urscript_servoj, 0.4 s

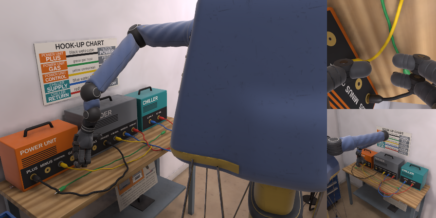R joints 90 29 -124 111 -47 -31 18, 729 -78 95, 37 10 -93, -79 57 -25, 28, tips 0 -26 158, 15 24 160, -15 25 160. Torso joints 870. Base. Camera -77 784 719, 36 -88 -31, -93 -38 -1
servoj([1.5786, 0.5046, -2.1563, 1.9384, -0.8217, -0.5409, 0.3203])
rq_move(208)
set_thumb([0.000, -0.026, 0.158])
set_index([0.015, 0.024, 0.160])
set_middle([-0.015, 0.025, 0.160])
set_torso([0.870])
set_base([0.000, 0.000, 0.0000])

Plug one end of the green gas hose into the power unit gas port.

servoj([1.5915, 0.3966, -2.1419, 1.8079, -0.8539, -0.2688, 0.1184])
set_index([0.015, 0.025, 0.160])
set_torso([0.869])
set_base([0.000, 0.000, 0.0002])
